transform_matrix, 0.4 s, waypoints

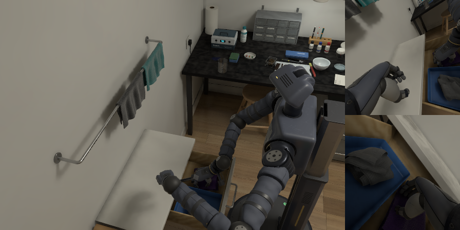R 408 113 28, 3 -8 -100, 95 33 0, 36, tips 15 21 124, 21 72 125, 4 73 125, -12 73 122, -27 75 109. L 506 312 257, 6 -7 -100, -58 81 -9, 26, tips 15 -27 124, 21 -67 125, 4 -67 125, -13 -68 122, -28 -70 110. Base. Camera 159 1063 1458, 28 -68 -68, -94 -33 -6
right matrix: -0.324 0.946 0.031 0.408 0.943 0.325 -0.077 0.113 -0.083 0.005 -0.997 0.028; gripper: 0.036; thumb: 0.015 0.021 0.124; index: 0.021 0.072 0.125; middle: 0.004 0.073 0.125; ring: -0.012 0.073 0.122; little: -0.027 0.075 0.109
left matrix: -0.812 -0.582 0.056 0.506 -0.584 0.808 -0.074 0.312 -0.003 -0.093 -0.996 0.257; gripper: 0.026; thumb: 0.015 -0.027 0.124; index: 0.021 -0.067 0.125; middle: 0.004 -0.067 0.125; ring: -0.013 -0.068 0.122; little: -0.028 -0.070 0.110
base: 0.000 0.000 0.000

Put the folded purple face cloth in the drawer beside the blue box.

right matrix: -0.324 0.946 0.031 0.407 0.942 0.325 -0.077 0.113 -0.082 0.004 -0.997 0.024; little: -0.027 0.076 0.109
left matrix: -0.812 -0.582 0.056 0.506 -0.584 0.808 -0.074 0.312 -0.003 -0.092 -0.996 0.257
